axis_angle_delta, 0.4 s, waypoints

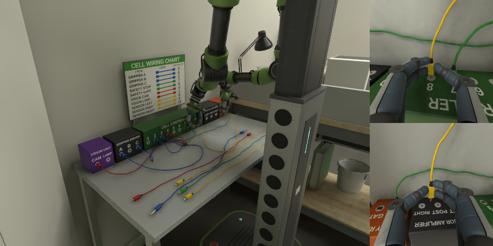R 402 -263 878, 4 11 -99, -12 99 10, 7, tips 0 -13 144, 12 11 146, -12 11 146. L 448 -32 850, 4 -11 -99, 9 99 -10, 7, tips 0 13 144, 12 -11 146, -12 -13 146. Base. Camera -430 936 1397, 65 -66 -38, -72 -70 -2

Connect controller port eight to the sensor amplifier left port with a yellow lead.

right position: 0.0 0.0 0.0; rotation: 0.49 0.78 -0.39 0.2; gripper: 0.0; thumb: 0.0 0.7 -0.2; index: 0.0 -0.5 -0.2; middle: 0.0 -0.7 -0.3
left position: 2.1 0.1 0.0; rotation: -0.03 0.70 -0.72 0.6; gripper: 0.0; thumb: 0.0 -1.4 -0.6; index: 0.0 1.3 -0.5; middle: 0.0 1.2 -0.5
base: 0.0 0.0 0.0
